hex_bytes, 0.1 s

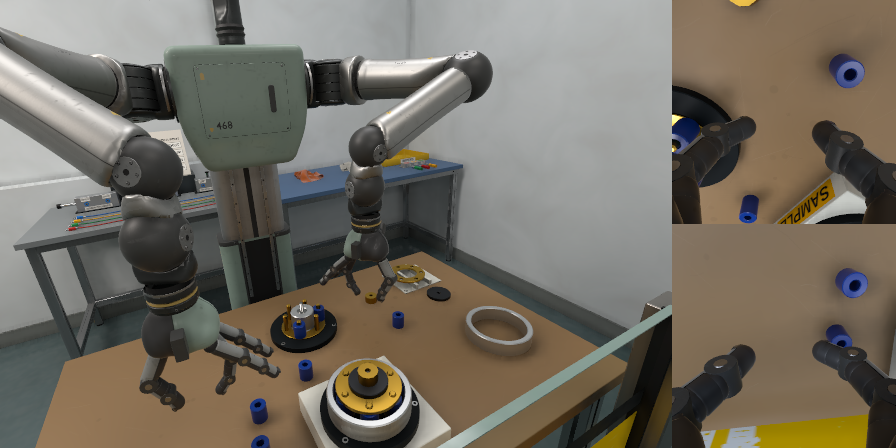R -216 378 365, 0 100 0, 92 0 38, 40, tips 0 -30 145, 23 103 129, 0 28 147, -23 103 129. L 45 405 642, 0 100 -1, 85 -1 -53, 39, tips 0 29 145, 23 -100 131, 0 -28 147, -23 -102 129. Base. Camera 494, -2 36 93, 100 6 0

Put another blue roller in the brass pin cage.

800800800800800800AF680080080080080080080080080080080080083D8D38668037FD65CAFD8008008008007F17EF800800800800800800800800800
